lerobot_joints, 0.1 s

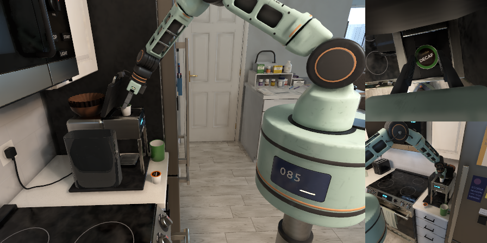R joints 79 53 2 82 39 24 -66, 252 -710 332, 37 -36 -86, -70 -71 0, 44. Torso joints 493. Camera 736 115 626, -67 -64 -38, -69 72 -2
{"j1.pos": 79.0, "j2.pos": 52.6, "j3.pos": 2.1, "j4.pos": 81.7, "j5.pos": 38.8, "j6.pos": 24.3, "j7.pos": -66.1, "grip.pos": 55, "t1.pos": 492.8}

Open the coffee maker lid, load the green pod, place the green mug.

{"j1.pos": 79.9, "j2.pos": 54.9, "j3.pos": 3.6, "j4.pos": 81.5, "j5.pos": 39.3, "j6.pos": 22.2, "j7.pos": -67.7, "grip.pos": 54, "t1.pos": 492.8}
